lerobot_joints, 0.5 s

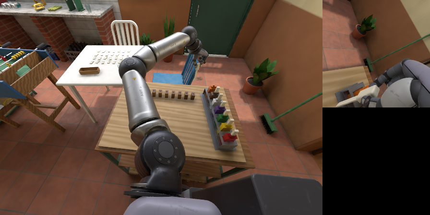R joints 109 59 -110 76 69 -57 17, -98 -693 1033, -5 0 -100, -87 -48 5, 6, tips 13 27 104, 14 52 105, 5 38 52, -9 36 47. Torso joints 753. Base. Head -85 52. Camera 56 -78 1419, 5 -61 -79, -100 -9 0
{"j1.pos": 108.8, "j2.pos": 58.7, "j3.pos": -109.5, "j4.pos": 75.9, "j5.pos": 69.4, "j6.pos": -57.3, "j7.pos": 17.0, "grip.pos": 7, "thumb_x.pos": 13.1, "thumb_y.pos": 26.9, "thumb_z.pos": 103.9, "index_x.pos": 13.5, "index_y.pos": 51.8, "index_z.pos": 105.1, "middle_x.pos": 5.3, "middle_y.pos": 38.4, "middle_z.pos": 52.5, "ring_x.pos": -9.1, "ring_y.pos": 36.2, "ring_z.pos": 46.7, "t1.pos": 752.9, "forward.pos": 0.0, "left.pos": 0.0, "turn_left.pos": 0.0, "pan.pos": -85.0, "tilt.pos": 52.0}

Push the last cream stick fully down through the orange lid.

{"j1.pos": 111.9, "j2.pos": 84.4, "j3.pos": -128.7, "j4.pos": 52.3, "j5.pos": 77.9, "j6.pos": -73.8, "j7.pos": 36.6, "grip.pos": 0, "thumb_x.pos": 14.8, "thumb_y.pos": 43.2, "thumb_z.pos": 97.9, "index_x.pos": 15.5, "index_y.pos": 36.2, "index_z.pos": 99.0, "middle_x.pos": 5.3, "middle_y.pos": 38.0, "middle_z.pos": 52.8, "ring_x.pos": -8.6, "ring_y.pos": 35.8, "ring_z.pos": 47.0, "t1.pos": 753.7, "forward.pos": 0.0, "left.pos": 0.0, "turn_left.pos": 0.0, "pan.pos": -85.0, "tilt.pos": 52.0}
